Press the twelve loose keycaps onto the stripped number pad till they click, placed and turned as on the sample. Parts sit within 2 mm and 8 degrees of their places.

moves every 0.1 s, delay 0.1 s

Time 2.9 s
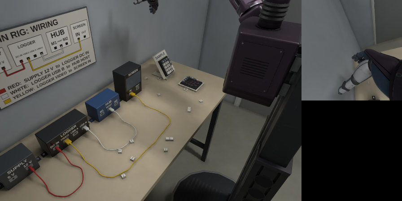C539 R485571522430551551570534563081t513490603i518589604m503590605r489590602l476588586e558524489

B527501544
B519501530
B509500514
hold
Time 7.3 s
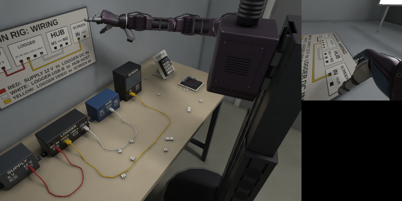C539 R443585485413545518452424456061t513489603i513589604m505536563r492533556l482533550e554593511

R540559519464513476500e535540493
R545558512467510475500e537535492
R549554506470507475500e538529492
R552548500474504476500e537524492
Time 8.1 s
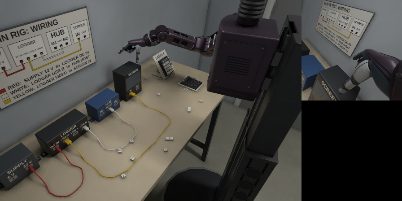C539 R479625492458588477410463523061t513489603i513589604m505536563r492533556l482533550e581617505

R545518487486496484500e528505494
R540513488489495487500e525503495
R535509489491495489500e521502496
R529506490492496491500e517501497
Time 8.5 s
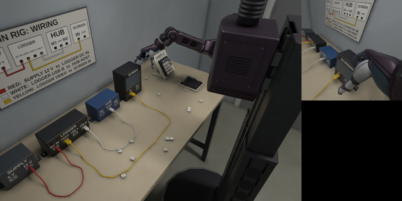C539 R497633487478588458404487523061t513489603i513589604m505536563r492533556l482533550e593620502

R522504492494497493500e513500497
R515502494496497495500e509499498
R509501496498498497500e505499499
hold
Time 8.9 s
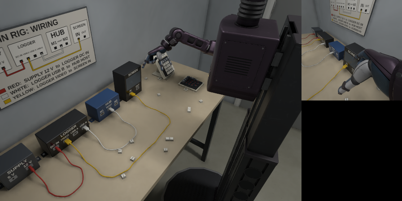C539 R507635484489586450402499520061t513489603i513589604m505536563r492533556l482533550e598620501

hold
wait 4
R499499498
hold
hold
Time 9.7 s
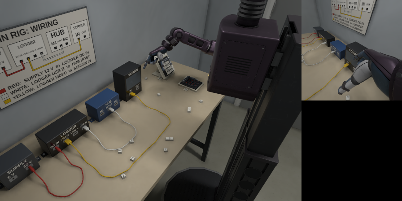C539 R508635484490586449402500519061t513489603i513589604m505536563r492533556l482533550e599620501

hold
R511507494t500505501i500495501
R523515489t500510499i500489497
R537525483t500511495i500486491
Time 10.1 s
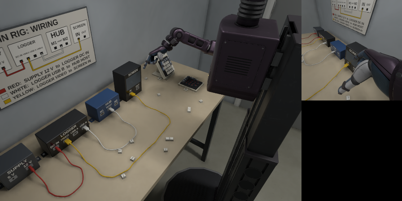C539 R509635483490585449402500519059t513491604i513587604m505536563r492533556l482533550e600620501

R544529480t500513489i500487487
R547532479t500511488i500490490e553501468
R548533479t501512491i501490495e551499463
R548534479t501511496i501490499
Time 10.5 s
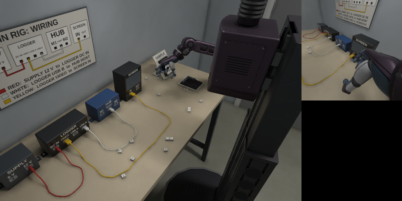C539 R527648475490585449402499519031t513509593i513568592m505536563r492533556l482533550e623621488

R548533478t501509499i501495500
R547533479t500504500i500496500
R545533479
R536531481
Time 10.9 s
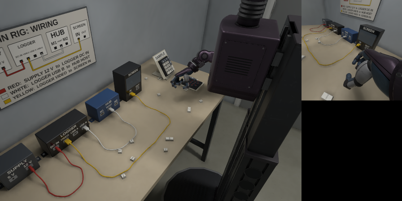C539 R544659468490585449402499519018t514518591i514561592m505536563r492533556l482533550e636618477

R525527483t500501500
R513524485t500498499i500499499
R505520487t500503498i501494498m500500498r500500498l501500499
R501512491t500501500i500499500m500500499r500501500l501500500
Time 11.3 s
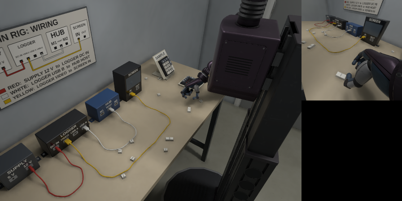C539 R555670462490586449402499519017t514518591i514559591m505536563r492533556l482533550e644614467

R499505496t500505499i500497499m500500498r500500499l500500499
Rt500500501i499504501m500500501r500500501l500500501
hold
hold
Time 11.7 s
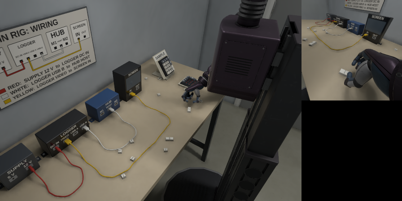C539 R555673460490585449402500519013t514521590i514556590m505536561r492534555l482533550e644615465

hold
hold
R499500500l500500499
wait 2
R499508496
R499516493499501500500e497509490
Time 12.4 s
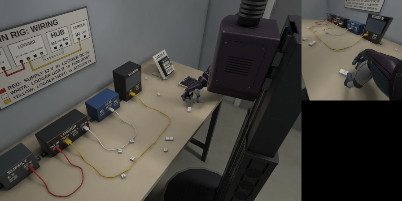C539 R555673460490586449402500519016t514520591i514559591m505536562r492534556l482533550e644615466

R499520491
R499517492500501499500
R499513494
R499509496
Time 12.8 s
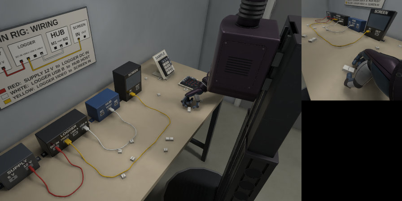C539 R555680457490585449402500520016t514520591i514559591m505536562r492534556l482533550e643619462

R498507497
R498506497
R499504498
hold
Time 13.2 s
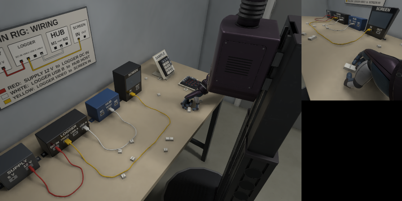C539 R555682456490585449402500520016t514520590i514559591m505536562r492534556l482533550e642620461

R499503499
hold
R499503499500501500500i500500501
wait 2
R498500498500499500500
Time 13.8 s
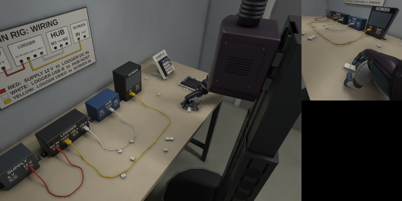C539 R555682456489585449402500521016t514520590i514559591m505536562r492534556l482533550e642620461

R497498497500498500500t500505501i500496501
R497498497500498500500t500505500
Ri500495500
Ri501495500
